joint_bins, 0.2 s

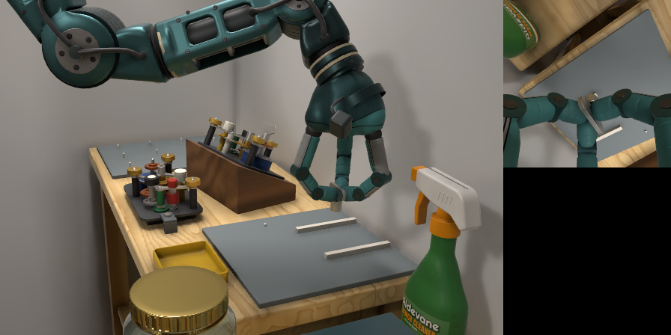R joints 0 26 82 -26 -78 -139, 575 -51 115, 0 0 -100, -74 67 0, 3, tips 0 -8 135, 11 6 137, -7 4 136. Torso joints 752. Base. Camera 458 -701 379, 1 95 -32, 100 -1 1

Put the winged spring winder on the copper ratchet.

128 128 128 128 128 128 0 128 128 128 128 128 128 128 128 128 143 128 128 128
